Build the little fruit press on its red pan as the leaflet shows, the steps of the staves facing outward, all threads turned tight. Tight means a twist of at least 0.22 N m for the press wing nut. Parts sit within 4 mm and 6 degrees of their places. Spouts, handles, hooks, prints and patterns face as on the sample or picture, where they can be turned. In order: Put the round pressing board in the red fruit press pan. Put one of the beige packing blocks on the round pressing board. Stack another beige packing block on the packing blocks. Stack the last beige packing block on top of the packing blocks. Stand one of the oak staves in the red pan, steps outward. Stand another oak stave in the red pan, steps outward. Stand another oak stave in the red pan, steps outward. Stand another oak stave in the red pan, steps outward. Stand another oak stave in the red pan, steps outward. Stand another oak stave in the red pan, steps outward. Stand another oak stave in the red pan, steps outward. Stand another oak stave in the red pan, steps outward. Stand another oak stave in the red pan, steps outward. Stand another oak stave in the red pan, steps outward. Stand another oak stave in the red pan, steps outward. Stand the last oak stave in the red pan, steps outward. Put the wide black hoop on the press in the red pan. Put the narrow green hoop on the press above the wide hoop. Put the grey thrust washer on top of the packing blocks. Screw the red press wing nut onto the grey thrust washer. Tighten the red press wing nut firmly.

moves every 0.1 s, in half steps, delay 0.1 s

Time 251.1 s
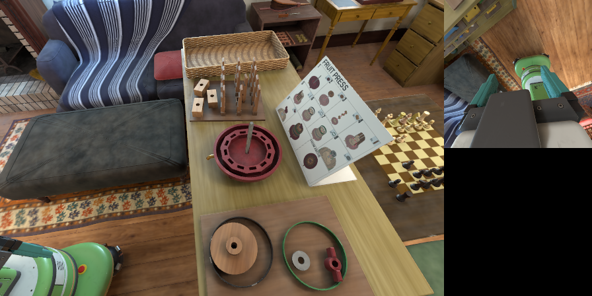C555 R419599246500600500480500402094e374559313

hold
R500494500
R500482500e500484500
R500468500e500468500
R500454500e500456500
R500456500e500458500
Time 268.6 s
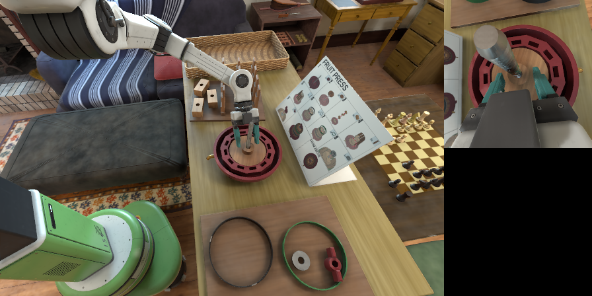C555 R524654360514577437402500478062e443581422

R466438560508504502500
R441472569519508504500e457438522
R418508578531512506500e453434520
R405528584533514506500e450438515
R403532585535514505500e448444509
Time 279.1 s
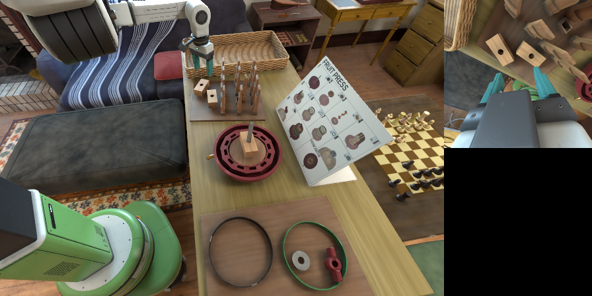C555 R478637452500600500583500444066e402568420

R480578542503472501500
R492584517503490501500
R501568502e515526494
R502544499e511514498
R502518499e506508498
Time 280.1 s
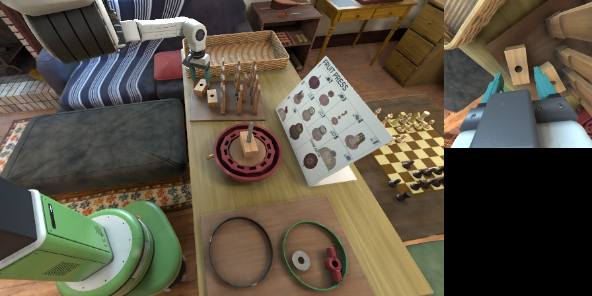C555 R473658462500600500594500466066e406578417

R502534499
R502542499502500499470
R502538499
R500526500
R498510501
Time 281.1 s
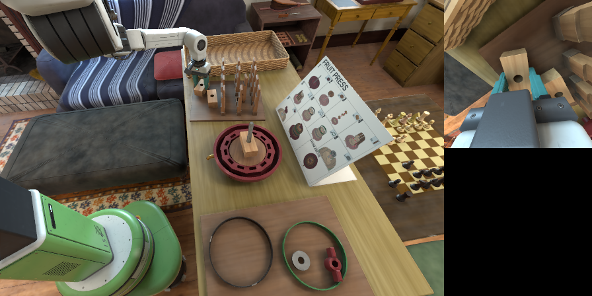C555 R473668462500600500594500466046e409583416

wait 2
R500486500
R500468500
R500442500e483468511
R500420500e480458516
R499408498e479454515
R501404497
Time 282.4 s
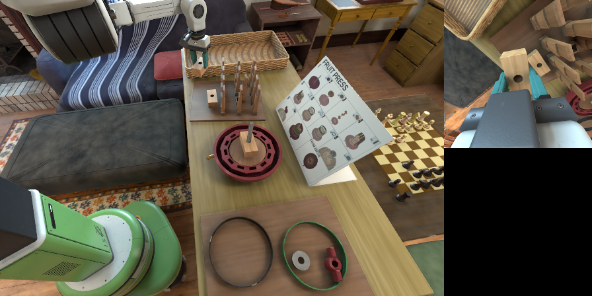C555 R476633456500600501592500460046e402567420

R555470392498532501500e517492510
R557474391497532499500e529496514
R555474392499532498500e537496516
R555476392500532500500
R555476392500532500500
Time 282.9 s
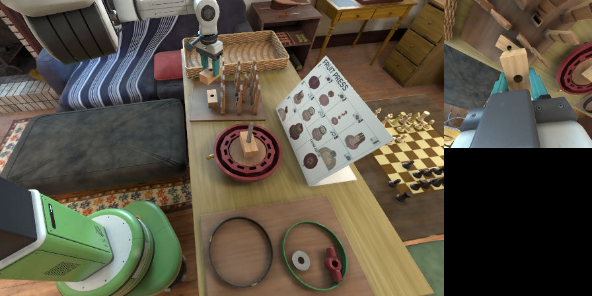C555 R490625428501600501577500436046e407565423

R557476391498532501500
R557478391498532501500e580498521
R557478391499532498500e589496517
R555478392499532498500e600496512
R555478392500530500500e609498508
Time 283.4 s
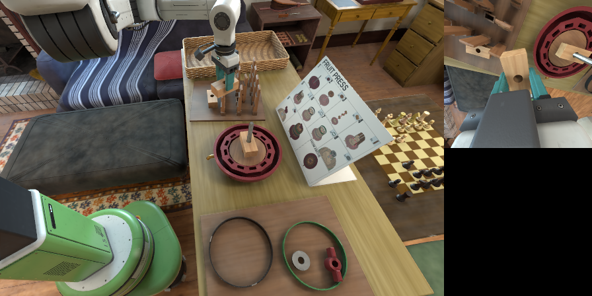C555 R504619400500600501554500416046e427565428

R555480392500530500500e618498499
R555480390500532500500e624498490
R555480392499532498500e625496480
R549484401499530498500e615498473
R540490417498524501500e597496472
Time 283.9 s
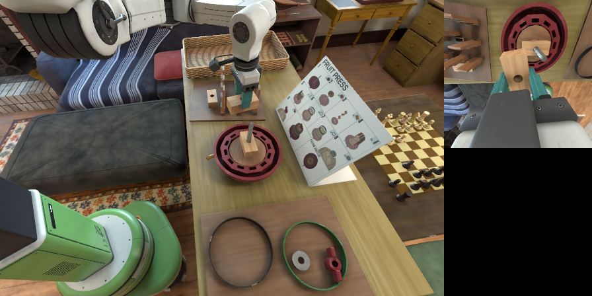C555 R518614371501600501528500404046e458564427

R527506448498516501500e560504478
R515518475
R503516493
hold
R500500500
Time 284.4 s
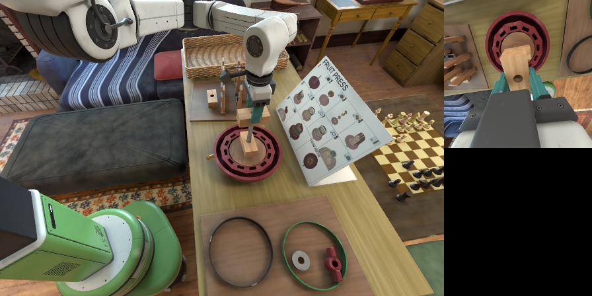C555 R525615358500600500516500401046e472565422

hold
R500500500
R498508501501502497500
R498516501
R498520501
R500526500
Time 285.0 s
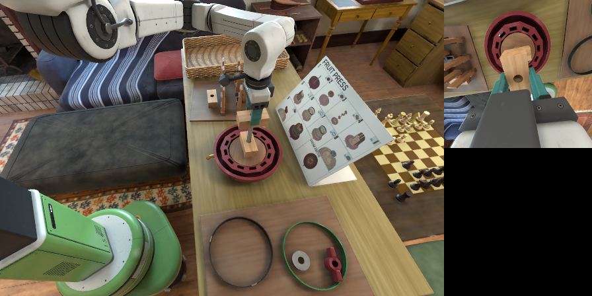C555 R524618358501600500515500401046e471566422

R499540498
R500554500
R500566500
R500572500e487530492
R500564500
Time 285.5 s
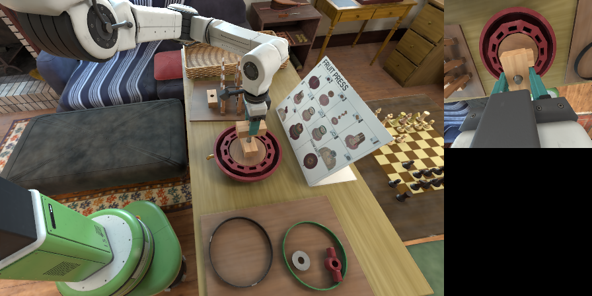C555 R524632358501600500515500401046e469573420

R500550500
R498536501502500499500
R499524498502500499516
R500510500
R500502500
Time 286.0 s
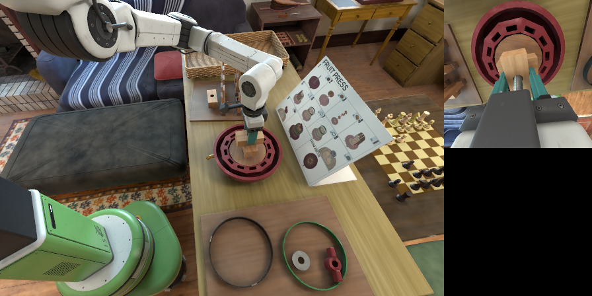C555 R524643358502600501515500401046e467578418

hold
hold
hold
hold
hold
R500486500
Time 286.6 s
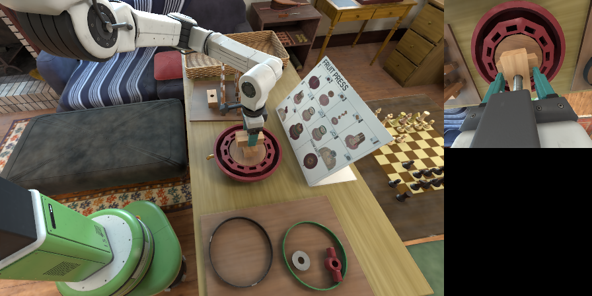C555 R524643358502600501515500401062e467579418

R500470500
R500444500
R499424498e512462514
R498410501e514450517
R495410511500506500496
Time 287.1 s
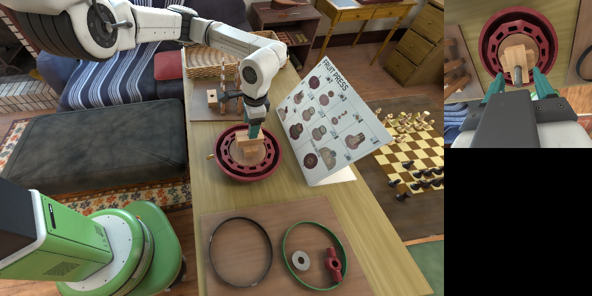C555 R524630358502600501515500401062e468574420

R482430541498522501500
R467456573498538501500
R459486596500548500500
R455508604501554502500
R452520610501556502500e388472521
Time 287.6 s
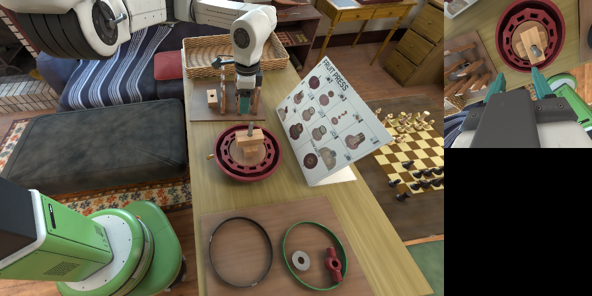C555 R518617375502600500486500401058e456562428

R452522610501556502500e391472514
R452520610501556502500e400474506
R453518609501558502500e408478500
R452520610501558502500e417478496
R451520609500558500500e429478492
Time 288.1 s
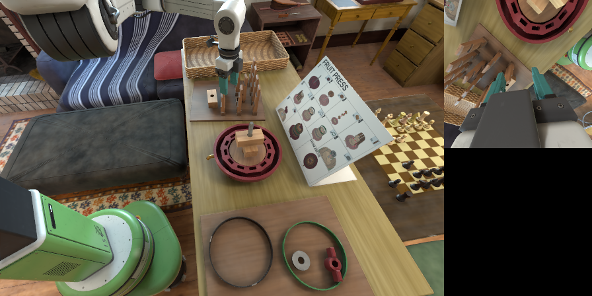C555 R505623404501600499439500421058e429556430

R452518610500556500500
R453518609501556502500
R453518609503558501500
R454522606502558499500e461518485
R457534600502552499500e470534484
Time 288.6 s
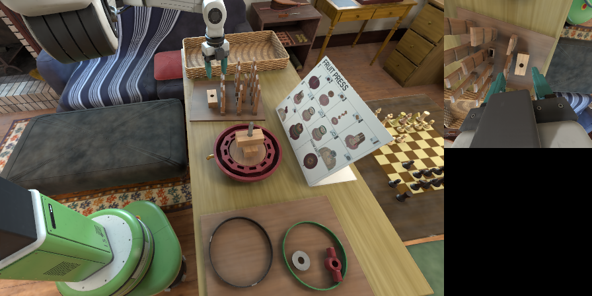C555 R493628434500600500408500461058e413552428

R462550586500546500500e485532489
R475570556501530502500e500532493
R489584527503516501500e510542493
R499590506e513548491
R500584500e515546490
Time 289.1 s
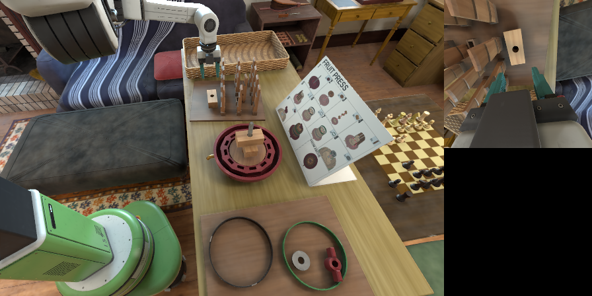C555 R486645449500600500401500489058e410561425

R500564500500500500500
R502540499
R500520500
hold
hold
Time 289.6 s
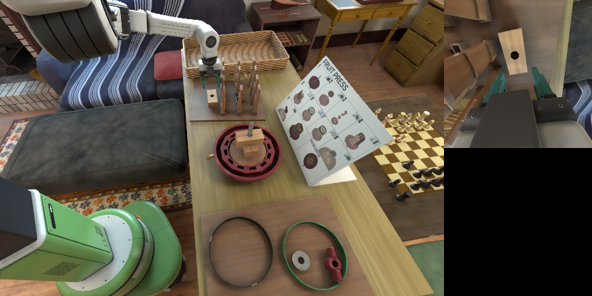C555 R486658450500600500401500489058e413570424

hold
R502510499
R502524499
R502540499
R501548502500500500478
R501544502
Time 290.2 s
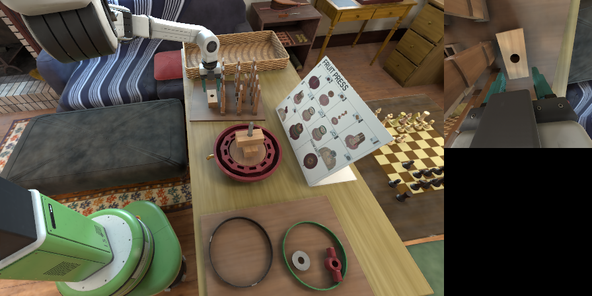C555 R486664449500600500401500489058e415573423

R500530500
R500514500
hold
hold
hold
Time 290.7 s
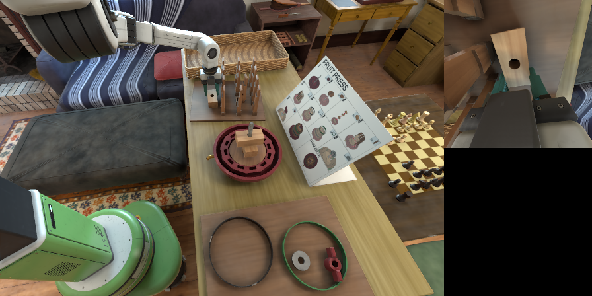C555 R486670450500600500401500489045e417577422

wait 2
R500486500
R500470500
R500444500e483464511
R500424500e480454514
R499412498e480450514
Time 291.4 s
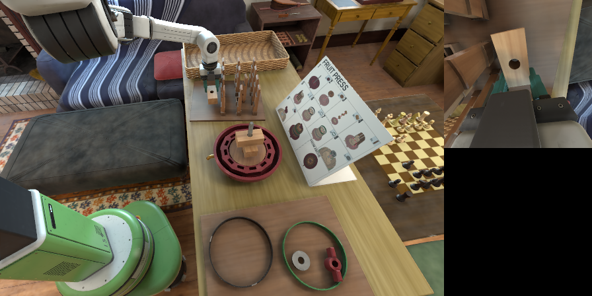C555 R486661450500600500401500489045e415573423

R499408498e481450511
R500408500e483446511
R502408496
R508410483
R517414464
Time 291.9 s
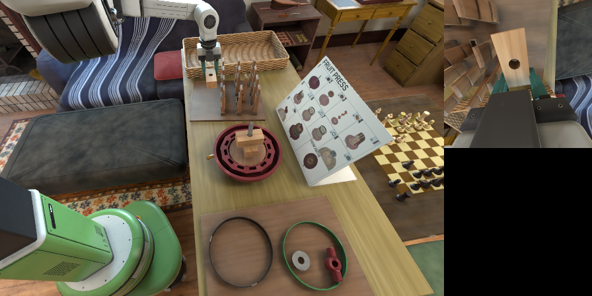C555 R487637449500600500401500489045e410559426

R531436435500498500500
R541458411e518482509
R548472397e532488512
R549476394e541492513
R548480392500498500500e552500513
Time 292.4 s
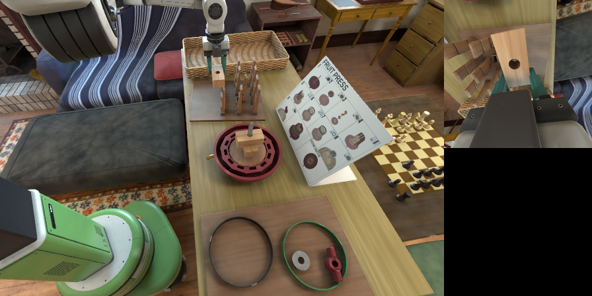C555 R496624428500600501401500488045e413552428

R548480392e559502513
R549480391497498499500e573504511
R550480393497498499500e577504510
R550480393e591504506
R549482394500498500500
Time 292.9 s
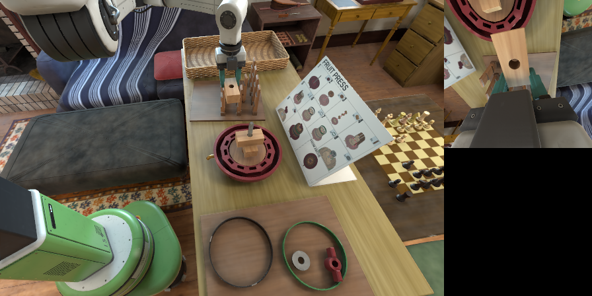C555 R509619400500600500401500486045e430553431

R549484391
R548486392
R546488401
R539494415498498501500e592508479
R525504444e559506484
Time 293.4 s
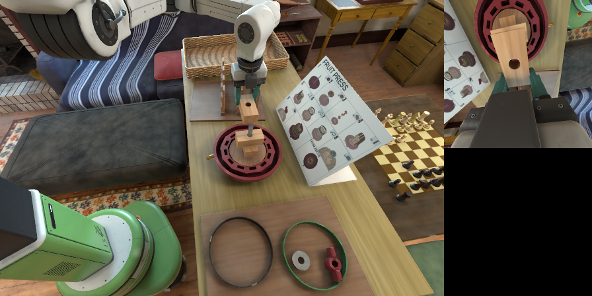C555 R521615373500600500401500486045e458555429

R512514472e528508491
R503512491499500498500
hold
hold
hold
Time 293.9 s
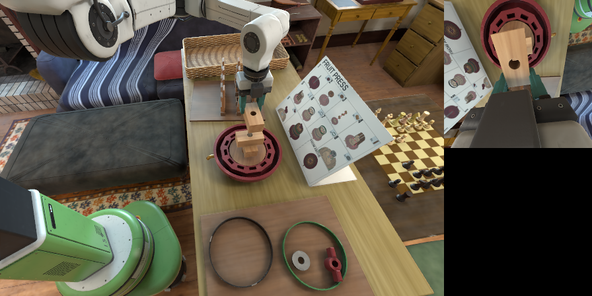C555 R523617367500600500401500485045e466557426

R499506503
R501516504
R499522503
R500524500
R500536500
R500550500
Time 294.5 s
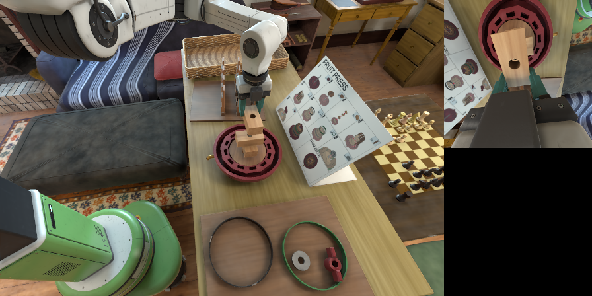C555 R523622367500600500401500485045e465559426

R499554498
R500546500
R500534500
R500522500500500500517
R500510500
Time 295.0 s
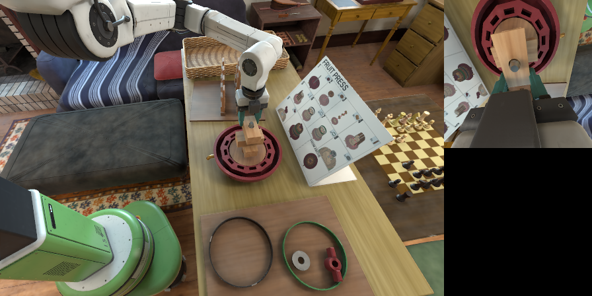C555 R523634367500600500401500485045e464566424

hold
R499500498
hold
hold
hold
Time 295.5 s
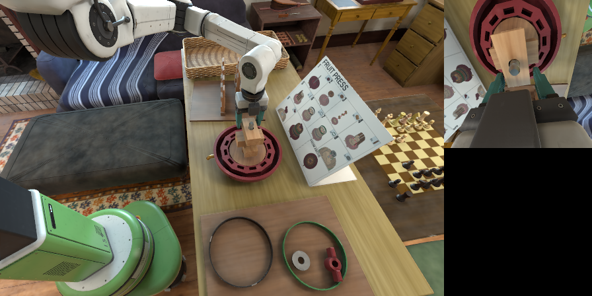C555 R523636367500600500401500485062e464567424

hold
R500484500
R501468502500500500464
R500444507e499462513
R497430521
R496450561500504500500
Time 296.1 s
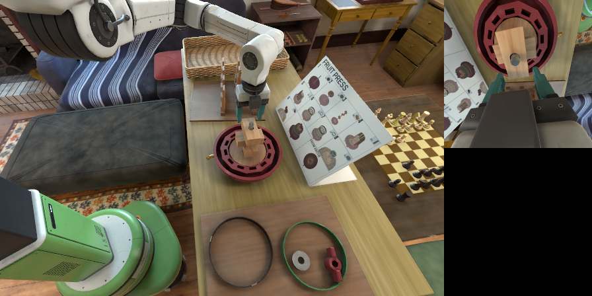C555 R523627368500600500401500485057e464563425

R493486599500506500500
R490504620500508500500
R490506623500508500500
R491506625500508500500
R491508622502508499500e447484507
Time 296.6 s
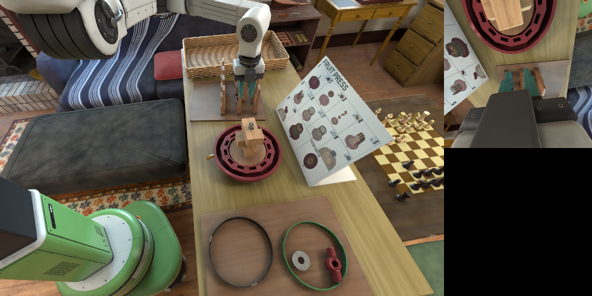C555 R522624396500600499400500491026e449557430

R492512612502508499500e462488504
R492518595500508500500e474498501
R496526558
R498528526
R501520504503500501500
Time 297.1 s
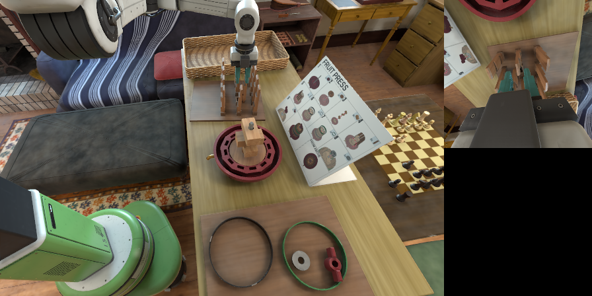C555 R520629419500600499400500497026e439555431

hold
hold
hold
R500510500500502500500
R500522500
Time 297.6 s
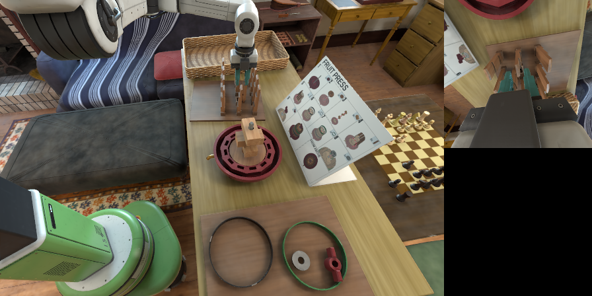C555 R520631419500600500400500497026e440557431

R500536500500504500500
R500544500500504500474
R499540498
R499528498
R498512501
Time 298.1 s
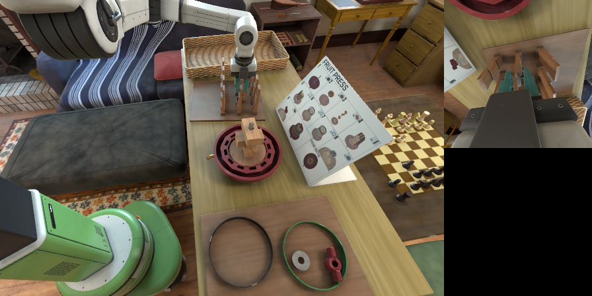C555 R520640419500600500400500499026e440562429

hold
hold
hold
hold
R500486500
R500472500
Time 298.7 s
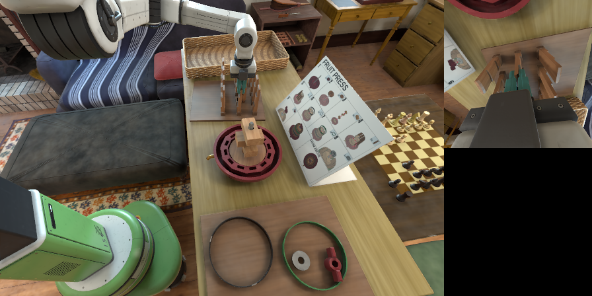C555 R520641420500600500400500499008e440563429

R500450500e498468508
R501430497e495458511
R502418492500496500500e497454509
R501416480500490500500e498454508
R504418456500474500500
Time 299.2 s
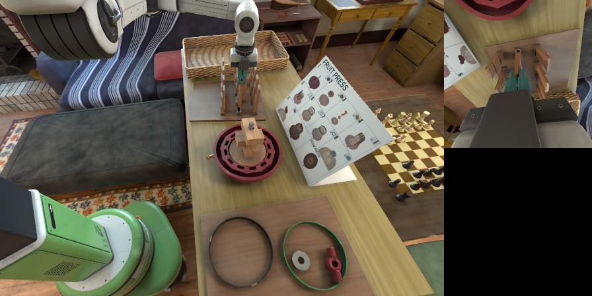C555 R520627419500600500400500498008e439555431

R509424431500460500500e517480503
R511432413500448500500e527494501
R510438404500442500500e540492499
R509440399498440501500e553498496
R512442400498438501500
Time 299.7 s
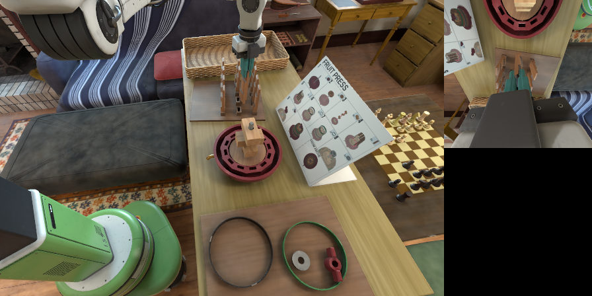C555 R522608401500600501408501462008e445549432

R511446398500438500500
R509448397500436500500e573468489
R510452394499434498500e579460485
R512458393499434498500e586468477
R511466388498434501500e596478466
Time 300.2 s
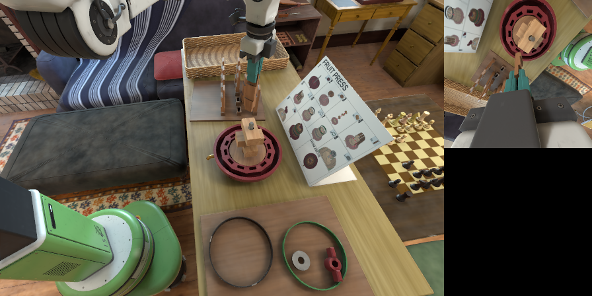C555 R524593374500600501443501418008e464543429

R513470387498432501500e601478460
R513484387500430500500
R510500394500432500500
R508530419499450498500
R505568451497468499500
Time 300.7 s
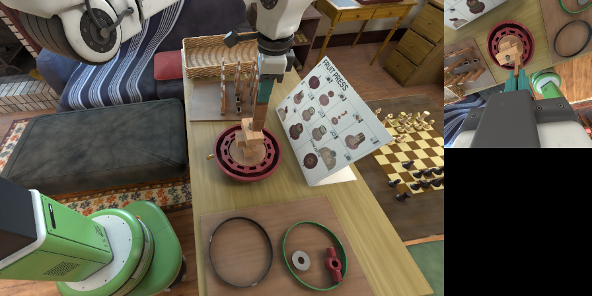C555 R527588344500600501501501400008e490539417

R503586479e511548488
R502590492500494500500
R499588498
R498588501
R499584503
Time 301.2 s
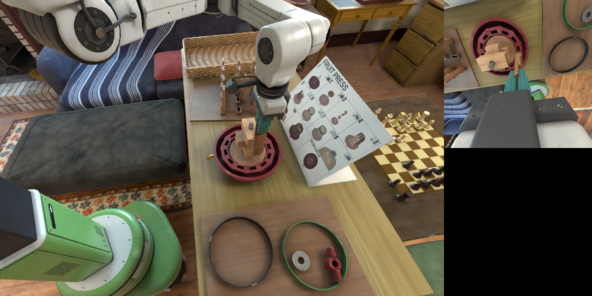C555 R528609337500600500516500401008e494551413

R500578500e487558495
R500560500e489544495
R500538500
R500516500
hold
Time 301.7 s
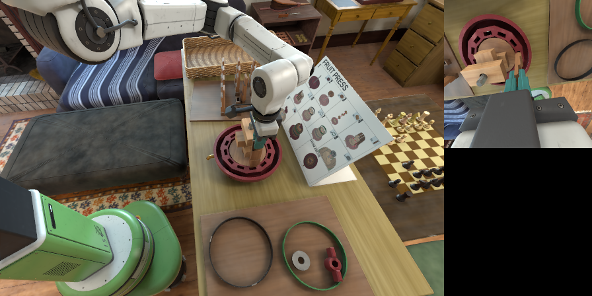C555 R528627338500600500515500401008e491563411

hold
hold
R500506500
R500514500499502498500
R500520500
R498520501
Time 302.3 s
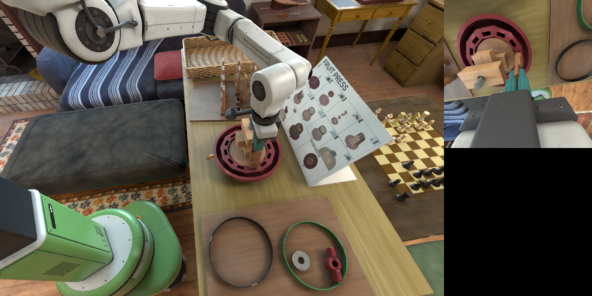C555 R528629337500600500515500401008e491564411

R500518500
R500518500
R500514500
hold
hold
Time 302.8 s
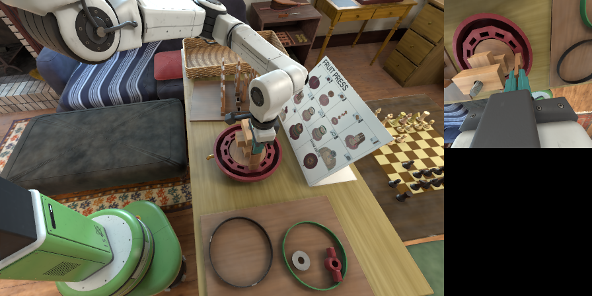C555 R528633338500600500515500401008e490566411

hold
R500510500
R500516500
R500520500
R500520500
hold
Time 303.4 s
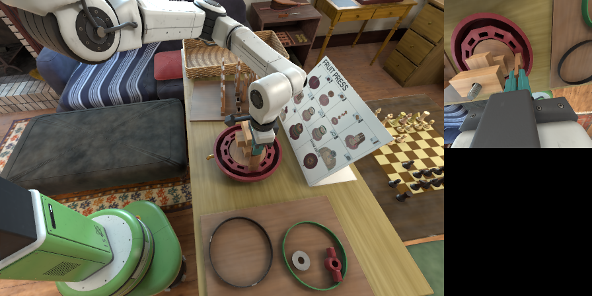C555 R528635338500600500515500401008e490568411

hold
R500504500
R502498499
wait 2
R500498500
hold
R500498500500500500518
hold
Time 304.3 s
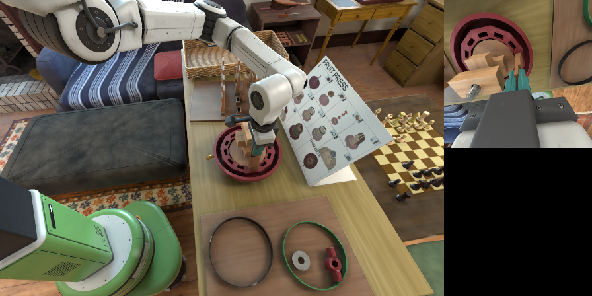C555 R528636338500600500515500401008e490568411

hold
hold
hold
hold
R500498500
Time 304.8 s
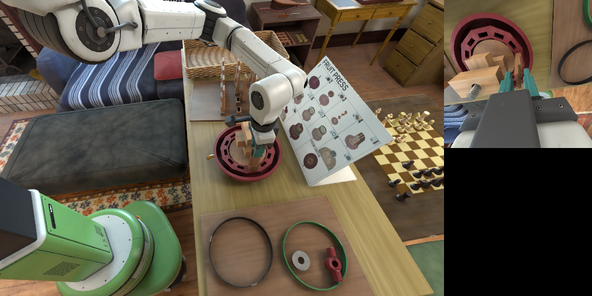C555 R528636338500600500515500401026e490568411

R500486500
R500470500
R500444500e507466510
R500426507500506500500e506452513
R503430537500522500500
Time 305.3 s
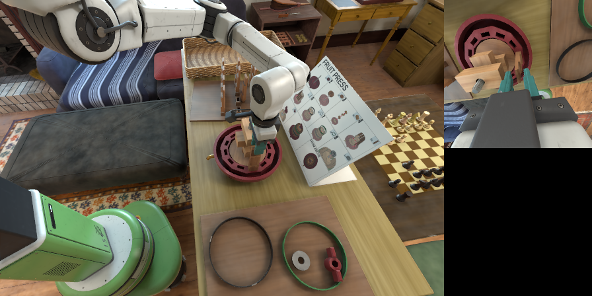C555 R528629338500600500515500401026e491564412

R507448568500542500500
R510476597500558500500
R515498611500568500500
R515512618501572502500
R513518619501574502500e435476532
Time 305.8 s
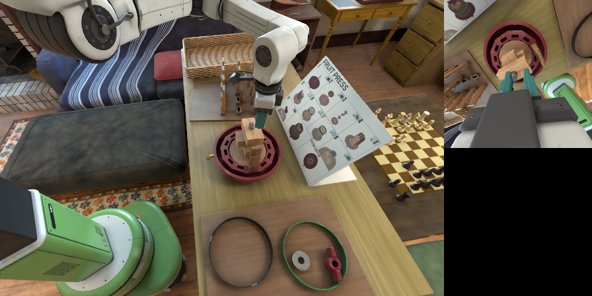C555 R530619357500600500475500403026e479553422

R513520619500572500500e440478526
R515520618500572500500
R515520618502574499500
R514522616502574499500
R513524615500572500500
